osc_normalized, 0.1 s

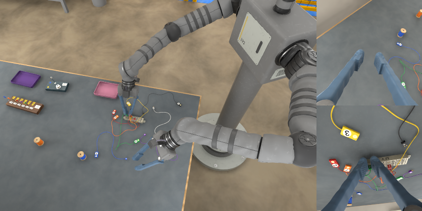R 711 -18 25, 22 37 -90, -85 52 0, 6. L 731 318 188, 77 0 -64, 0 -100 0, 24. Camera 730 610 1016, -16 -52 -84, -95 31 -2

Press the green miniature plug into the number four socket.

[0.000, 0.000, 0.000, 0.000, 0.000, 0.000, 0.90, 0.000, 0.000, 0.000, 0.000, 0.000, 0.000, 0.61]
